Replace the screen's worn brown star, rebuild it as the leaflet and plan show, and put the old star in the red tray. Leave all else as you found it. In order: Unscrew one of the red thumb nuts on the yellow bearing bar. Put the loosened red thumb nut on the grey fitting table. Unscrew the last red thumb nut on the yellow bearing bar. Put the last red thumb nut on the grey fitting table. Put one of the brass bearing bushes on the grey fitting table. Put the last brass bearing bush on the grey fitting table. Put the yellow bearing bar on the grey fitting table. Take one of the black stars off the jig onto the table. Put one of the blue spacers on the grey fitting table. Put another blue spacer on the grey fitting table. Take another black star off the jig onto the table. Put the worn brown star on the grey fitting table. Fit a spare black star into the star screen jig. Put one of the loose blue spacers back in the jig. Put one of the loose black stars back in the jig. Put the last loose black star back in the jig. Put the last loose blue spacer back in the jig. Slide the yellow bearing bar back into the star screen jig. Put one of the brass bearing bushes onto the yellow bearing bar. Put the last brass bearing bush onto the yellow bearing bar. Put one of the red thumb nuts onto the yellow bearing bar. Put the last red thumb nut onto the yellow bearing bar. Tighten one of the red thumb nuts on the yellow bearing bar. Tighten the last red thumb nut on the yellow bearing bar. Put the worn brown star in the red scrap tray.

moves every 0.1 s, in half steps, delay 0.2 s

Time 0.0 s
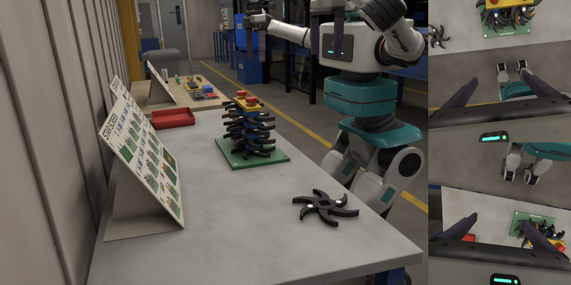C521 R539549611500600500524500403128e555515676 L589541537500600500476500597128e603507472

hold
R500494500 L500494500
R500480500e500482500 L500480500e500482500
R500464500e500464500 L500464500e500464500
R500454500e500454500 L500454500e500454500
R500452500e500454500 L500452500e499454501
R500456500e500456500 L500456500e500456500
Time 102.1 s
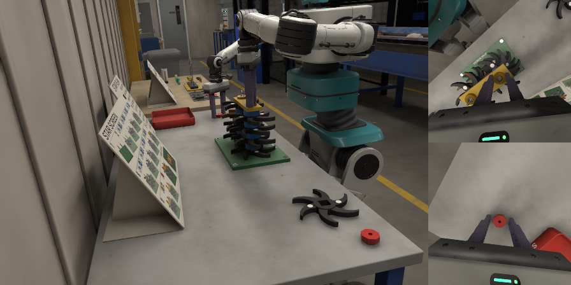C521 R496621657500600500425500434052e554528697 L526575526500600500469500405034e546517454

R500460500 L500454500
R500456500 L500448500
R500464500 L500456500
R500476500 L500472500
R500488500 L500486500
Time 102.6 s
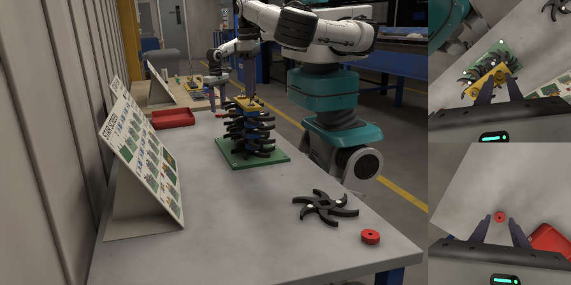C521 R496611657500600500425500434052e557527698 L525564526500600500469500405034e546512455

R500496500
hold
hold
R501476499500500500505 L503500476
R501448496 L508500449
R502422489 L514500421
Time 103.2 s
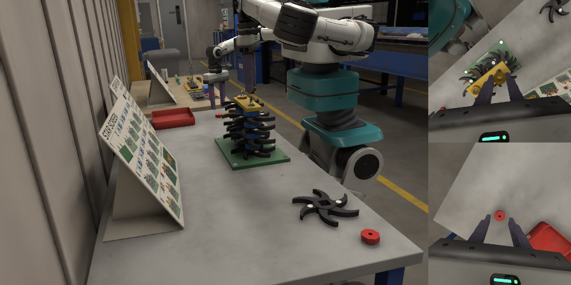C521 R496609657500600500425500434052e557527698 L525562526500600500469500405034e548511454

R506408481 L517500403
R507404468500500500497 L518500396
R509408457 L518500396
R512418444 L517500394
R516426431500500497507 L517500394
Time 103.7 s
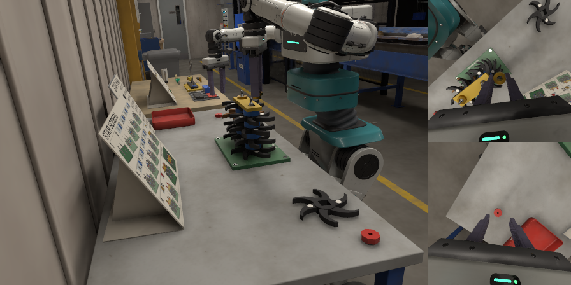C521 R497586652499600500425499434057e556525698 L529562502500600501469501405034e568517437

R518438420 L517500394
R521450411 L515500396
R522462407e437464462 L515498396
R523472402 L517498394e577504489
R523480400 L518500396
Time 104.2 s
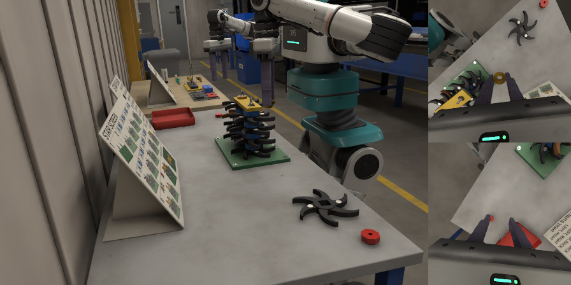C521 R502568631500600500425500434054e540520690 L534562473500600501469501405034e592521429

R524488398 L517502397
R523494400 L515504396
R521496398 L517508394
R524500398 L517516397
R524500398 L516522399
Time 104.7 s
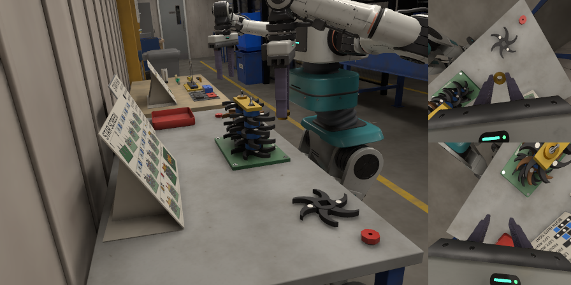C521 R508564604500600501425500434054e520513673 L539563444500600501469501405034e608523428

R524500398e452476409 L516532401
R524500398e459476405 L515542406
R523500400e466480403 L514556413
R521500401 L511568421
R519500410 L509580433
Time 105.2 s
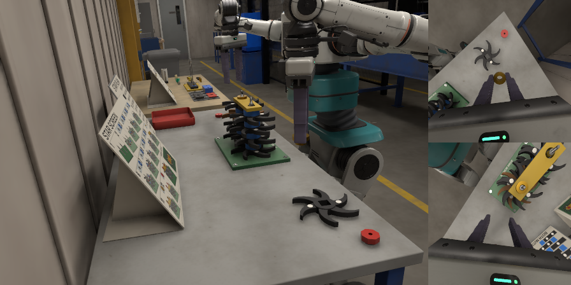C521 R515564576500600501425501434054e507507647 L543572417501600501469501405034e615524429

R518500422 L507588444
R514500443 L505594459
R508500464 L503598470
R503500484 L499600483
R501500496 L498594493
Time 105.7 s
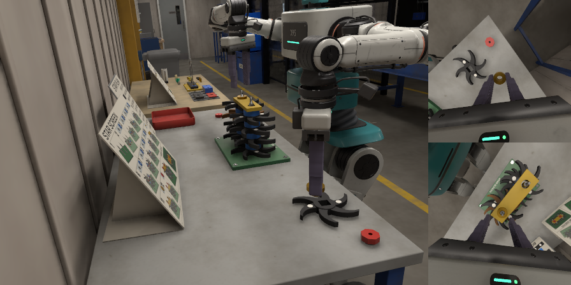C521 R520564555500600501425501434054e504505627 L546598401501600501469501405034e615526429

L499578499
L499562499
L499544501
L499526501
L500512500
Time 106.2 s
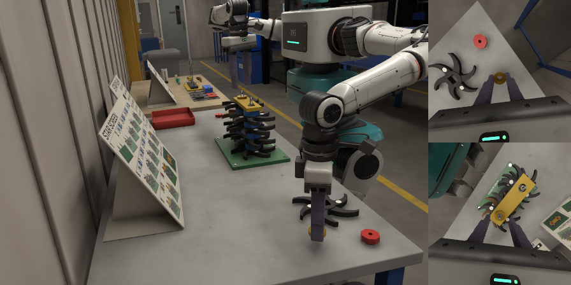C521 R520564554500600500425500434054e504505627 L546617399501600500469501405034e611528428

hold
hold
R499518499
R499532499
R500536500
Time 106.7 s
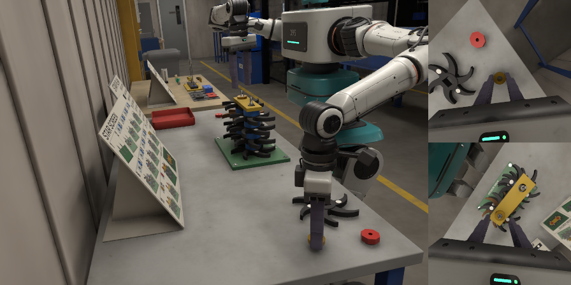C521 R520565554500600500425500434054e504506627 L546619399500600500469500405034e611528428

R500534500
R500530500
R500524500
R500514500
R500504500
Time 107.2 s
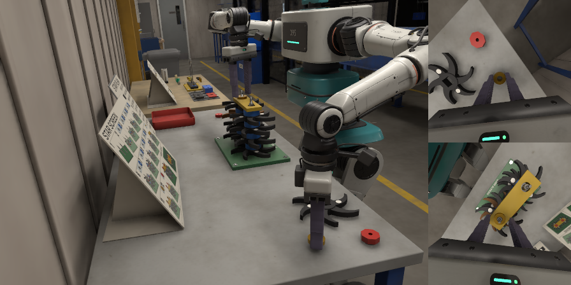C521 R520574554500600500425500434054e503510627 L546619399500600500469500405034e611528428

hold
R500500500500500500460 L501502501500500500520
R500500500500500500460
R500500500500500500460
R500500500500500500460
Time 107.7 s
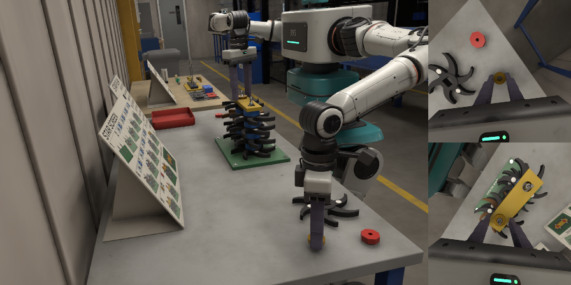C521 R520575554500600500425500434051e503510627 L546619400500600500469500405048e611528428

R500500500500500500466
hold
R500496500 L499496499
R500484500 L499486499
R500470500 L500474500
R500456500 L500462500
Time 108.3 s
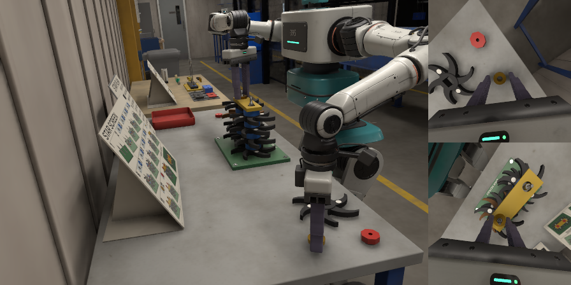C521 R520573554500600500425500434034e503510627 L546617399500600500469500405054e611528428

R500450500 L500456500
R500458500 L500462500
R500470500 L500474500
L500488500
R500496500 L500496500
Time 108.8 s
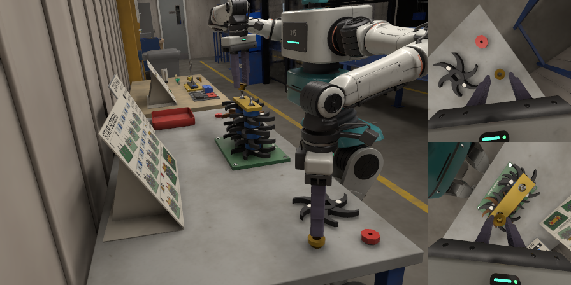C521 R519562554500600500425500434034e504505627 L546608399500600500469500405054e614527429

hold
hold
hold
R490500523e503496527 L500474503500506500516
R479500551 L499444504500512500500
R469498580 L498416514500516500500
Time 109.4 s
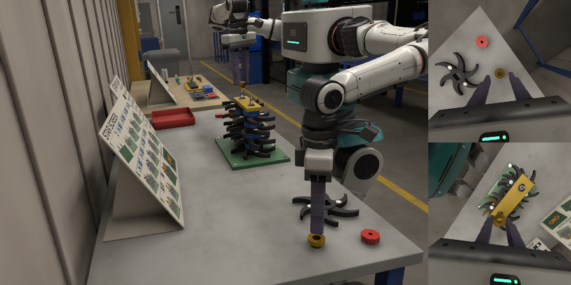C521 R519562556500600500425500434034e505504629 L546606399500600500467500406054e614526429

R463500596 L496402526500520500500
R459500603 L492400542500522500500
R459500603 L492406557500524500500
R459502603 L489418573501526499500
R461504604e546514587 L486432584501524499500
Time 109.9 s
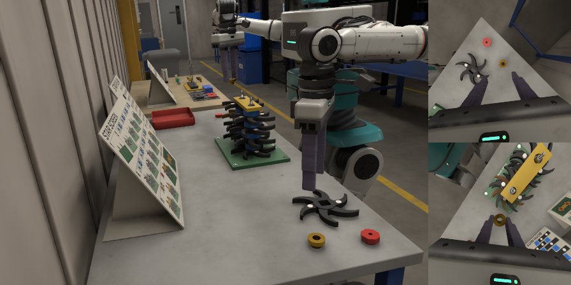C521 R509562581500600499425500434034e510509655 L544581408499600499450499414070e616524429

R460510601 L483446594501524499500
R462518600 L482458602501524499500
R460528599 L482470607501522499500
R460538596 L482480610501522499500
R465552590 L481488612503520500500
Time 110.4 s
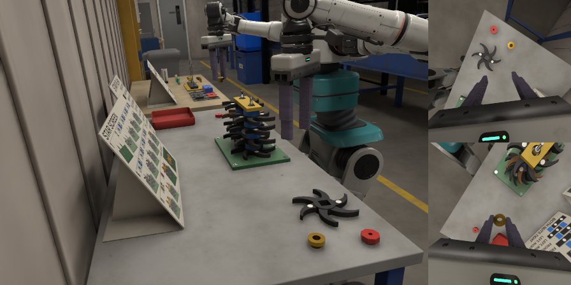C521 R498566609500600499425500434034e524516677 L540566434500600499432499427070e611524428

R468564581 L481494612503520500500
R473576570 L481498612503518500500
R476586559 L481500612503518500500
R481596545 L481502612501518499500
R486602533e510514509 L481502612501518499500e426464514
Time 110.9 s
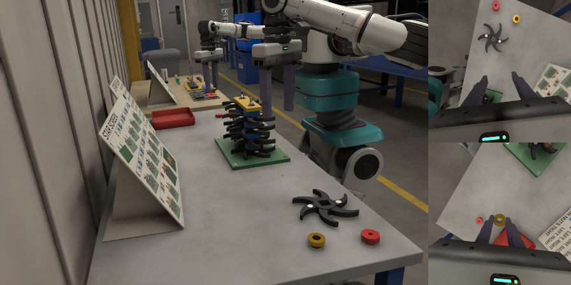C521 R489588631501600500425500434034e536524688 L535565467499600499418499442070e596525428

R491604522e507516504 L481502612503518500500e426456520
R495596512 L482498610503518500500e412476529
R499582504 L481500612503518500500e406486536
R500566500 L479502610503518500500
R500546500 L482500610503518500500
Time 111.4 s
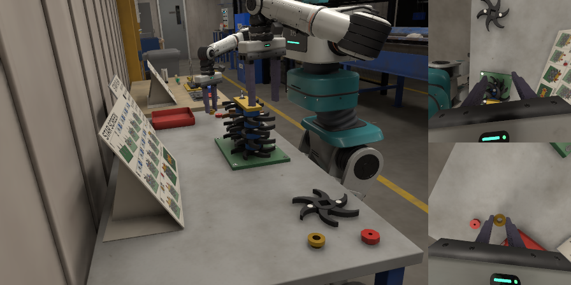C521 R487612635501600500425501434034e537529689 L530565494500600499411500455070e571518435

R499528499 L482500610501518501500
R499512499 L481500612501518501500
L481500609503518500500
L483500600501516501500e434484580
L484500587501514501500e449484572
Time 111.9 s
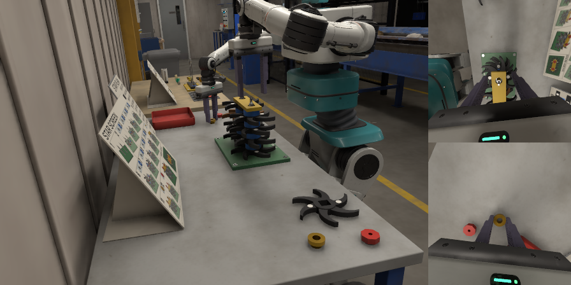C521 R487619635500600500425500434034e536531688 L525565527500600500404500473070e546514455

L488500564501512501500
L492500542501508501500
L497500519
hold
L500500500
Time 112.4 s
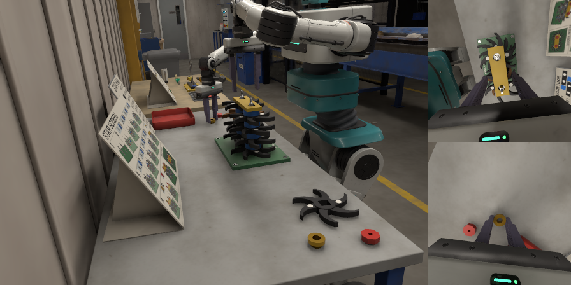C521 R487619635500600500425500434034e536532688 L522565540500600500402500480070e537512468

hold
hold
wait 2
L500522500
L500542500
L500546500
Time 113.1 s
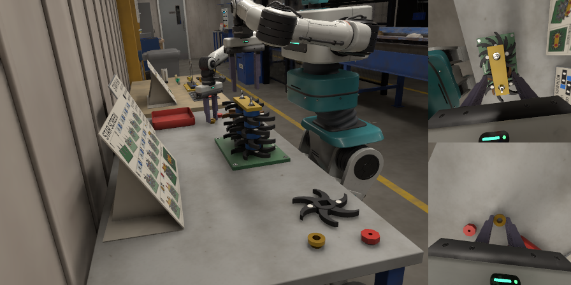C521 R487619635500600500425500434034e536532688 L522566540499600500402499480070e537513467

L500540500
L500534500
L500530500
L500518500
hold
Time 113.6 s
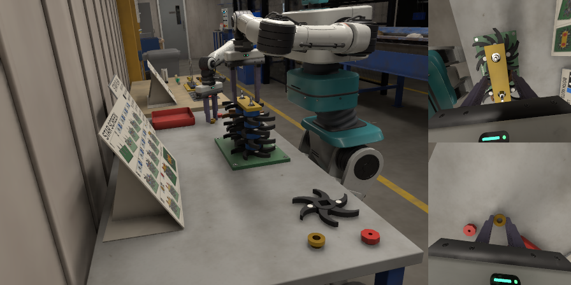C521 R487619635500600500425500434034e536532688 L522577540500600500402500480070e537519467

hold
R500500500500500500520 L500500500500500500460
L500500500500500500460
L500500500500500500460
hold
L500500500500500500460
L500500500500500500490
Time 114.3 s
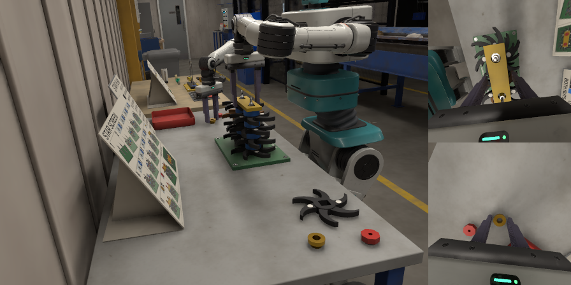C521 R487619635500600500425500434054e536532688 L522578540499600500402500480055e537519467

L500496500500500500490
R500488500 L500484500500500500490
R500474500 L500468500
R500460500 L500452500
R500454500 L500444500
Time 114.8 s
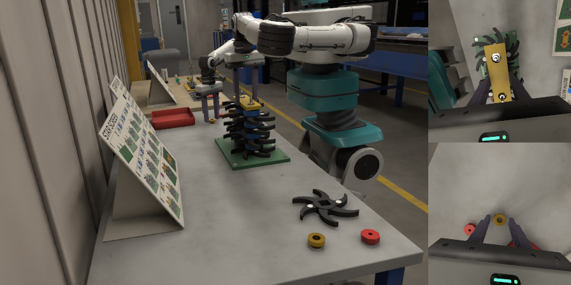C521 R487615635500600500425500434054e537531689 L522573540500600500402500480051e537517467

R501462499 L500452500
R500474500 L500468500
L500484500
R500498500
R500500500
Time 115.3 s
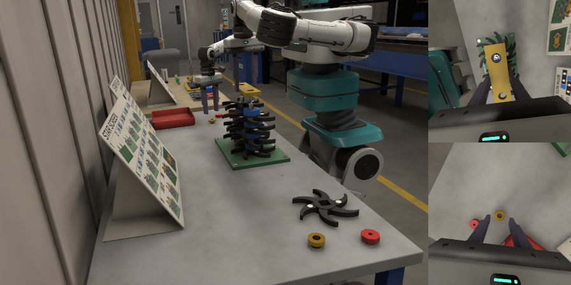C521 R487608635500600500425500434054e538529689 L522564540499600500402499480051e537512468

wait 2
R501474499500498500540 L496500478
R501446496500498500540 L490500451e529486459
R504422487501498501540 L484498424e545482441
R509408478500498500540 L481496408e553498432
R514404467500498500540 L480498399e557514430
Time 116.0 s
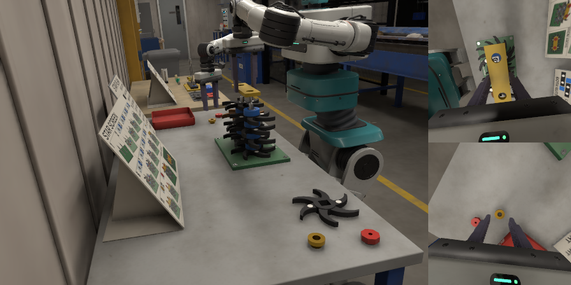C521 R488598634500600500426500433057e538527690 L520565530499600500402500480051e543511460

R519408455501498499500 L480498396e556514440
R525418439501498499500 L480498399e555514447
R528430426499496499500 L480500399499500499500e554512454
R532444419 L479504398
R535456413501498499500e446468446 L479508398
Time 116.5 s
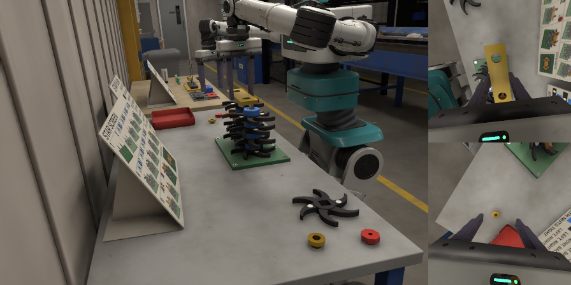C521 R493576622499600500427500432094e530520684 L515565505500600501402500480051e559515443

R537468407501498499500 L480516402
R538476403499496499500 L480526402
R538484403 L481536405
R540490401 L482544412
R538496400500498500500e456478415 L484556419
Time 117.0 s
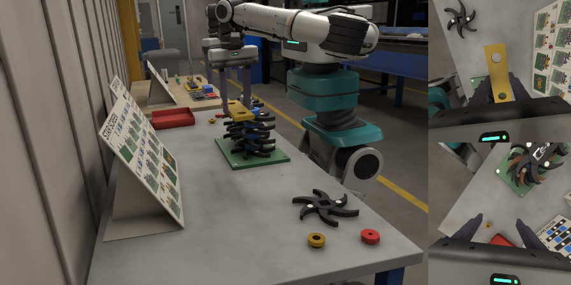C521 R503566597500600501429500429097e516513667 L510570478500600500402500480051e571520436

R538498400500496500500e461478409 L485566427
R540500401e468482407 L487578437
R538500403497498500500e477480409 L489584450
R535500413 L491592462
R530500425 L494596473
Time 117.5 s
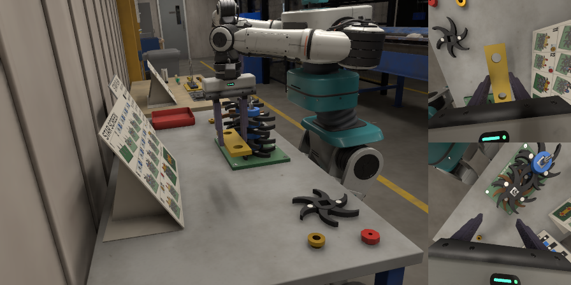C521 R514565567500600501431500428097e506507641 L505591457501600500402501480051e576527433

R522500445499498499500 L498594485
R514500464 L498588493
R508500483 L499572499
L499556501
L500538500
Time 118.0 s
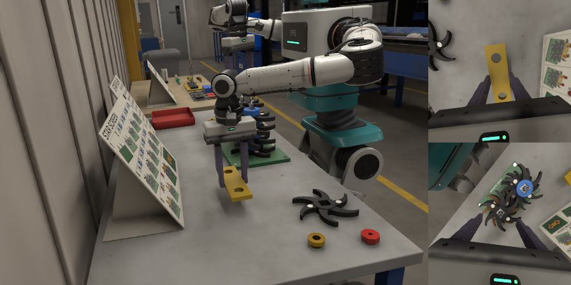C521 R520565554500600501431501427097e504505627 L504615452500600500402500480051e576535434

L500524500
hold
hold
L501500501
hold
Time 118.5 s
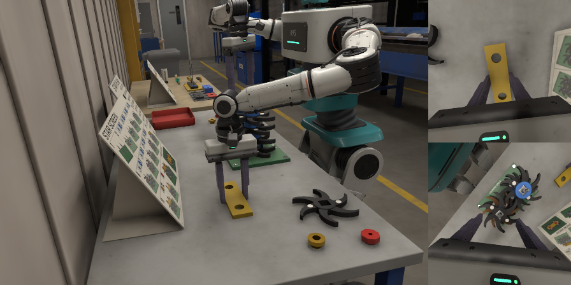C521 R520565554500600500431500427097e504505627 L504621452500600500402500480051e576537434

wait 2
R499520499500498500500 L500500500
R499540499500496500500
R500552500
R500552500
R500546500
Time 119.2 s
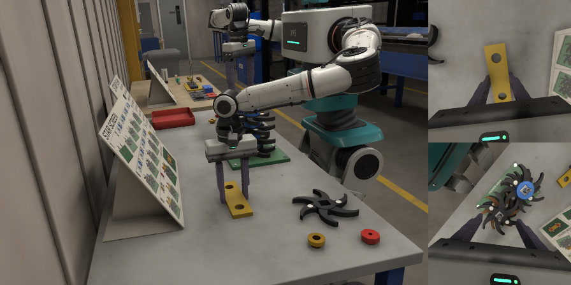C521 R519572554500600500433500426097e503509627 L504621452500600500402500480051e576537434

R500538500
R500530500
R500524500499502501500
R500514500
hold
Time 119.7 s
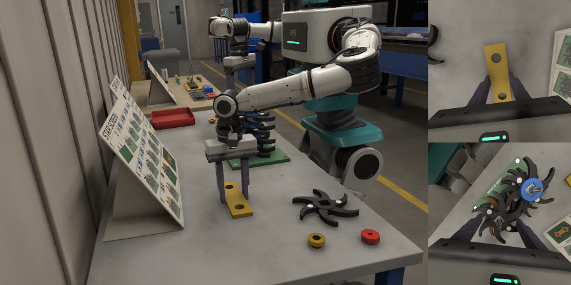C521 R520582554500600500432500427097e502515627 L504621452500600500402500480051e576537434

hold
R500500500500500500460 L500502500500500500518
R500500500500500500460
R500500500500500500460
hold
R500500500500500500460
R500500500500500500490
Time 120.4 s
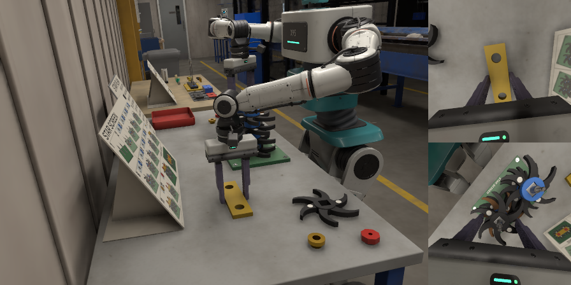C521 R520582554500600500432500427081e502515627 L504621452500600500402500480069e576537434

R500498500500500500490 L500498500
R500486500500500500490 L500488500
R500472500 L500474500
R500456500 L500460500
R500446500 L500454500
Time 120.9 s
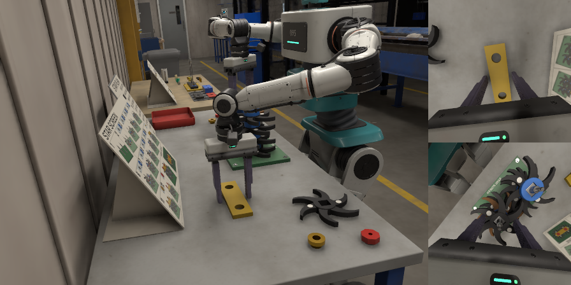C521 R519580554500600500432500427080e503513627 L504619452500600500402500480069e576536434

R500442500 L500462500
R500446500 L500474500
R500460500 L500488500
R500474500 L500496500
R500486500
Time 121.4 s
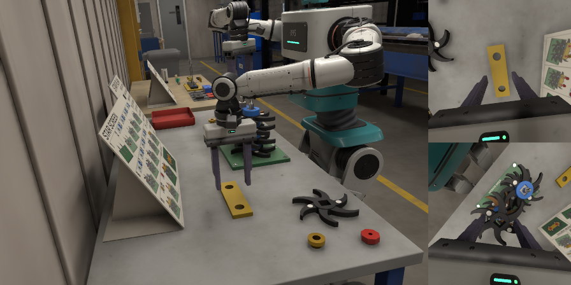C521 R520566554500600500432500427080e504507627 L504610452500600500402500480069e577533433

hold
hold
R494500524500502500500 L500474503500500500505
R489500554 L502444504
R483500582500502500500e511504587 L503418511
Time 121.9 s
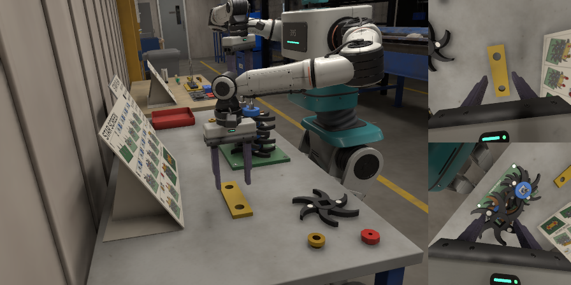C521 R519564556500600500432500427080e504506629 L504608452500600500402500480069e577533433

R479500599 L505404521
R478500606501504499500 L510400533500500500497
R479506607 L514404547
R480518606503504500500 L518414561
R480532600 L520426574e478470510
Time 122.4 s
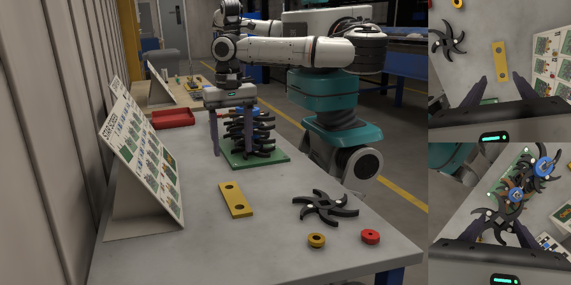C521 R514565582500600499430499429080e510510656 L507583460499600500402499480074e577526433

R482552589501504499500 L523440585
R484572575500504500500e551540572 L526450591
R489588554501504501500e540538552 L528464598
R493598534e526536531 L528474600
R495604517500502500500 L528484603
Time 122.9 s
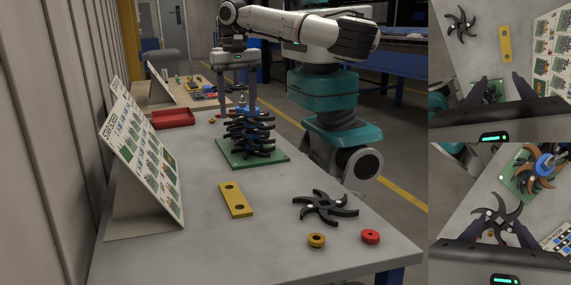C521 R509581604500600500427500431080e523521677 L513567483499600499402499480072e569519436

R497606506500504500500 L527490605
R499604501 L529494606
R500598500 L528498603
R501582499499502501500 L528500595
R501562499 L525500584e454484545
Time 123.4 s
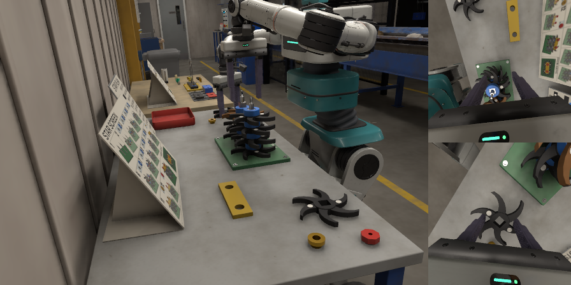C521 R509610606501600500426501433080e525532679 L521565511499600499402499480072e554515447

R500542500 L518500561e468484536
R500528500 L511500539
L505500518
R499502499
hold
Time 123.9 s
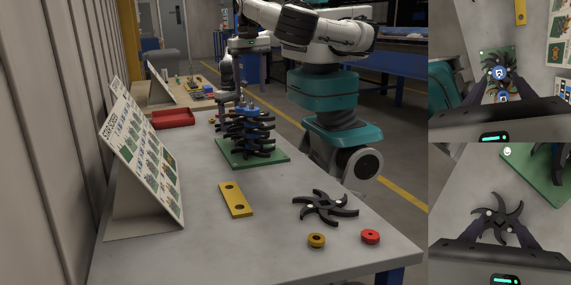C521 R509621606500600500425500433080e525537678 L525565526499600499402499480072e546512455

hold
hold
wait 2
L499520501
L499540501
L497552500
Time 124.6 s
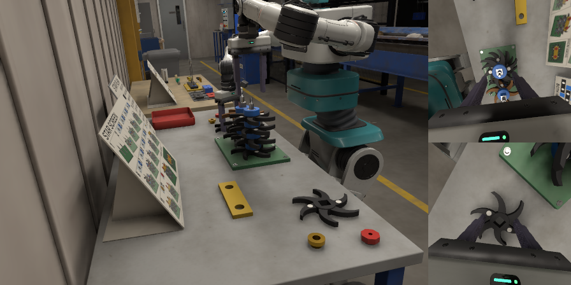C521 R509621606500600500425500433080e525537678 L525566526500600500402500480072e546513455

L499554499
L500548500
L500538500
L500530500
L500524500
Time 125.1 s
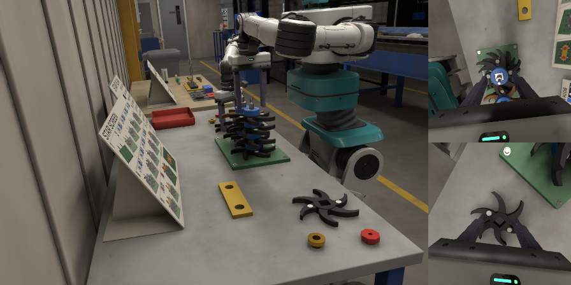C521 R509621606500600500425500433080e525537678 L525579526500600500402500480072e546520454

L500514500
hold
hold
R499502499500500500517 L500500500500500500460
L500500500500500500460
L500500500500500500460
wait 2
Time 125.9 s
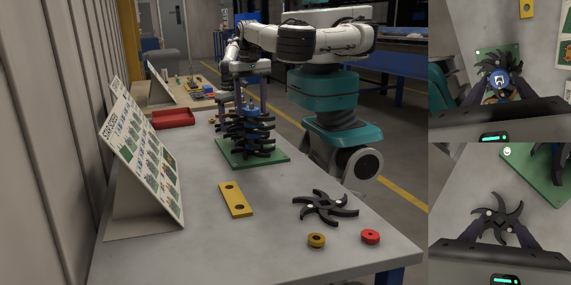C521 R509621606500600500425500433080e525537678 L525583526500600500402500480072e546521454

L497500500500500500460
R501496501 L499498501500500500490
R500486500 L499488501500500500490
R500474500 L499472499500500500490
R500462500e499478501 L499456499
